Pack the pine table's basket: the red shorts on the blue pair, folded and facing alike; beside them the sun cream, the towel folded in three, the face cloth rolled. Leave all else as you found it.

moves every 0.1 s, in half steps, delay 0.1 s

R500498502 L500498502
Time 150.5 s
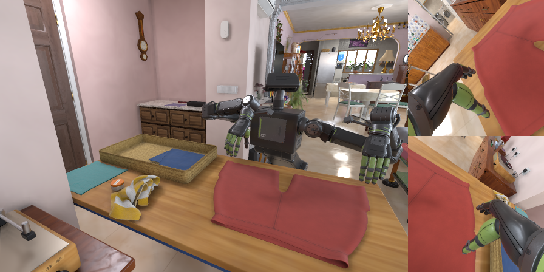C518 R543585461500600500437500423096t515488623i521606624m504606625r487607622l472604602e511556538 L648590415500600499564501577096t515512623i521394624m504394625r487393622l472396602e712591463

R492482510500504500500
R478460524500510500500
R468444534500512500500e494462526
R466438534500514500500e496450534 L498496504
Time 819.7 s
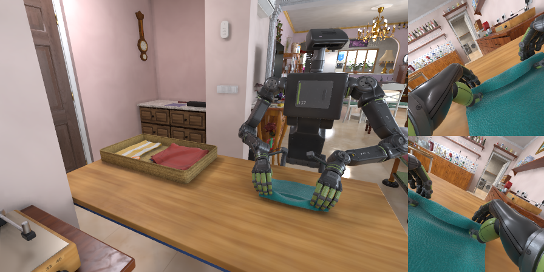C518 R567617426505585447464452420020t515529624i521564625m504565625r488565622l473567609e569592548 L603617408454585473545548575019t515470624i521436625m504436625r488435622l472434609e711582455

hold
hold
R502498502496500502500t500503500i500497500m500496500r500496500l500497500 L502498504496500500500t500496500i500503500m500503500r500503500l500503500
R502500504494502502500 L502498504494498502500t500498500i500501500m500500501r500506500l500506500
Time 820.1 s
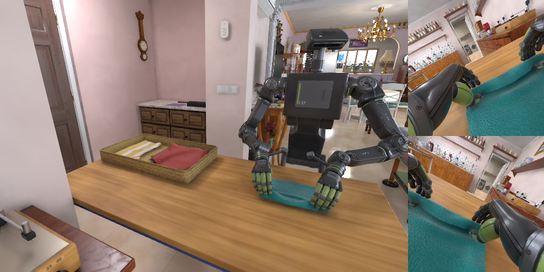C518 R567617426504584446464451420020t515529624i521564625m504565625r488565622l473567609e569592548 L603617408453584473544549575020t515471624i521436625m504436625r488435622l472434609e711582455

R502500504492502504500t500501500i500501500m501500500r500495500l500495500 L502500504494498504500t500498499
R502498504492500504500t500502500i500501500m500501500r500496500l500496500 L502500504492500504500t500498500i500501500m501500500r500505500l501505500
R502500504492500504500m500501500l500496500 L500498504492500504500m500501500
R502500504494500504500i500499500m500499500 L500498504494500504500
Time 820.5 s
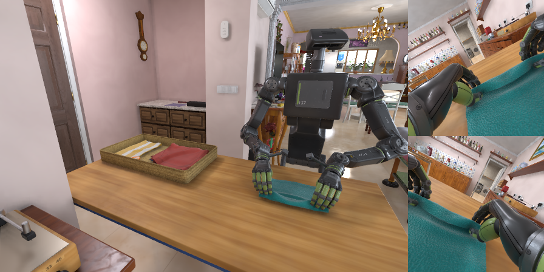C518 R567617426502581442465446424017t515532624i521564625m504563625r488559622l472561609e572594549 L603617408452581468543554572016t515468624i521438625m504436626r488442622l472440609e711584458

R502500502496500502500 Li500501500l500501500
Lt500498500i500502500m500501500r500501500l500501500
Rr500499500 Lr500502500
Rt500501500 Lm500502500l500501500
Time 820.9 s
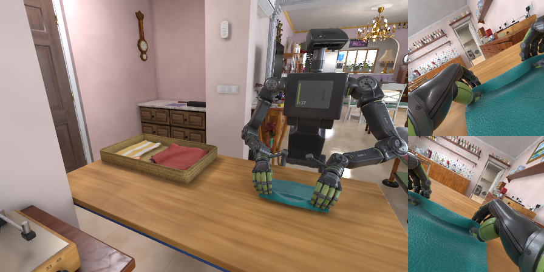C518 R567617426501580440466444425015t515533624i521563625m504562625r488558622l472559609e574595550 L603617408450580466542556571012t515466625i521440626m504438626r488444622l473442609e712585459

Li500501500r500502500l500502500
Li500501500
R500496502t500502499i500498500m500499500 Lt500497499i500503499m500502499
R498494500502500498500t500502499l500499500 L502496498502500500500t500496499r500501500l500501500
R496490498506500496500r500499500e472486490 L502490494504500498500
R496486496508500496500t500501500m500499500e468482486 L500486494508500496500
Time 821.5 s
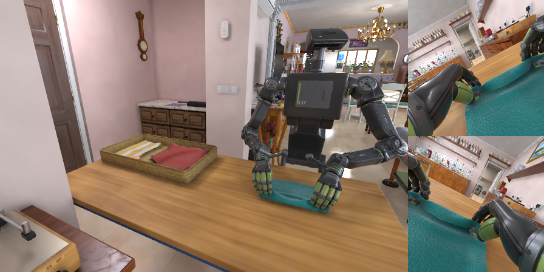C518 R566617426501580440465444425011t515535624i521561625m504561625r488557622l472559609e574595550 L603617408450580467542556572007t515464624i521443625m504440625r488446622l473444609e712585459

R496482494510500496500e472482482 L496482494508500494500
R498480494510500496500e476484480 L496482494508500494500
R496480494510500496500t500501500e476484480 L498480494510500494500
R498480494510498496500i500499500m500499500e480484480 L498482494510500494500
